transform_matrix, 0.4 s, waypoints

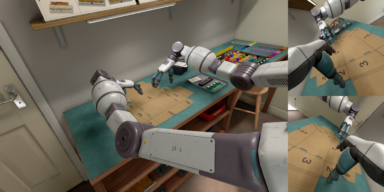R 914 -112 866, 2 18 -98, 7 98 18, 119, tips 21 -14 152, 30 130 154, 6 130 155. L 912 150 867, 1 -18 -98, -6 98 -18, 119, tips 21 14 152, 30 -130 154, 6 -130 154. Base. Camera 159 499 1431, 72 -42 -56, -57 -82 -11
right matrix: -0.997 0.074 0.022 0.914 0.077 0.981 0.178 -0.112 -0.009 0.179 -0.984 0.866; gripper: 0.119; thumb: 0.021 -0.014 0.152; index: 0.030 0.130 0.154; middle: 0.006 0.130 0.155
left matrix: -0.998 -0.058 0.014 0.912 -0.059 0.983 -0.175 0.150 -0.003 -0.176 -0.984 0.867; gripper: 0.119; thumb: 0.021 0.014 0.152; index: 0.030 -0.130 0.154; middle: 0.006 -0.130 0.154
base: 0.000 0.000 0.000

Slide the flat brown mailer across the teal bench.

right matrix: -0.997 0.075 0.016 0.908 0.077 0.982 0.171 -0.115 -0.003 0.172 -0.985 0.841
left matrix: -0.998 -0.058 0.014 0.911 -0.060 0.983 -0.175 0.148 -0.003 -0.176 -0.984 0.842; thumb: 0.021 0.013 0.152
